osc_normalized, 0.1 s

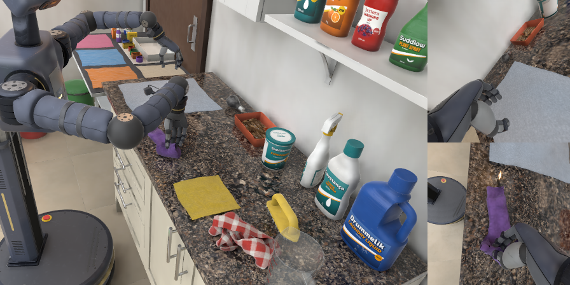R 498 -118 777, -15 -58 -80, 20 78 -60, 0, tips 16 41 123, 23 56 126, 5 55 126, -13 47 122, -28 49 109. L 517 397 866, 0 0 -100, -100 8 0, 45, tips 15 -17 124, 21 -76 125, 4 -77 125, -13 -77 122, -28 -78 109. Base. Camera 434 -1147 1509, 18 81 -56, 98 -13 12

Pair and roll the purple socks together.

[0.003, 0.012, -0.001, -0.080, 0.023, 0.004, 1.00, 0.000, 0.000, 0.000, 0.000, 0.000, 0.000, 0.000, 0.000, 0.000, 0.000, 0.000, 0.000, 0.000, 0.000, 0.000, 0.000, 0.000, 0.000, 0.000, 0.000, 0.000, 0.07, 0.000, 0.000, 0.000, 0.000, 0.000, 0.000, 0.000, 0.000, 0.000, 0.000, 0.000, 0.000, 0.000, 0.000, 0.000, 0.000, 0.000, 0.000]
